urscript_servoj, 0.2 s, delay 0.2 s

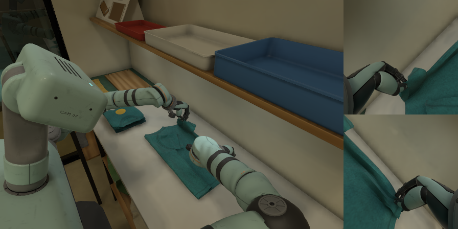R joints 114 46 -97 100 -159 77 -104, 660 -49 39, 24 0 -97, 97 1 24, 0, tips 13 35 103, 18 47 104, 3 47 104. L joints 77 59 -40 106 73 -101 88, 660 205 89, 14 3 -99, -99 -5 -14, 0, tips 13 -36 103, 18 -47 105, 3 -46 104. Torso joints 95. Base. Camera 213 -346 609, 47 67 -57, 82 -58 -1
servoj([1.9970, 0.8071, -1.6975, 1.7446, -2.7831, 1.3502, -1.8138]) # right
rq_move(255) # right
set_thumb([0.013, 0.035, 0.103]) # right
set_index([0.018, 0.047, 0.104]) # right
set_middle([0.003, 0.047, 0.104]) # right
servoj([1.3377, 1.0320, -0.6980, 1.8461, 1.2751, -1.7572, 1.5307]) # left
rq_move(255) # left
set_thumb([0.013, -0.036, 0.103]) # left
set_index([0.018, -0.047, 0.105]) # left
set_middle([0.003, -0.046, 0.104]) # left
set_torso([0.095])
set_base([0.000, 0.000, 0.0000])

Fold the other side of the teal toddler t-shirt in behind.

servoj([2.0139, 0.8084, -1.7475, 1.7913, -2.8616, 1.3646, -1.7258]) # right
set_thumb([0.014, 0.042, 0.100]) # right
set_index([0.017, 0.041, 0.102]) # right
set_middle([0.003, 0.045, 0.103]) # right
servoj([1.3201, 1.0329, -0.7480, 1.9770, 1.2552, -1.9703, 1.8760]) # left
set_thumb([0.014, -0.044, 0.100]) # left
set_index([0.017, -0.040, 0.102]) # left
set_middle([0.003, -0.045, 0.103]) # left
